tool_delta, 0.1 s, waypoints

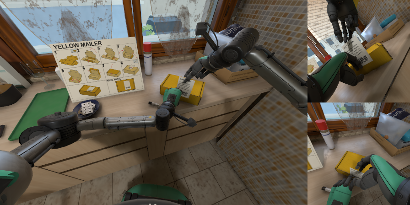R 148 257 402, -48 87 14, 42 9 90, 30, tips 15 25 125, 24 69 125, 6 70 126, -10 40 66, -22 39 60. L 120 381 399, 25 74 62, -28 67 -69, 17, tips 15 -31 124, 24 -62 125, 6 -63 126, -10 -41 66, -22 -39 60. Base. Head 6 40. Camera 419, -1 72 70, 100 1 0

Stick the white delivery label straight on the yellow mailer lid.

R497510503493500498500t500499499i501500501m499500501r500502498l500501499 L500500500501500500501t500500500m500500500r500500500l500499499 B500500500 E501500
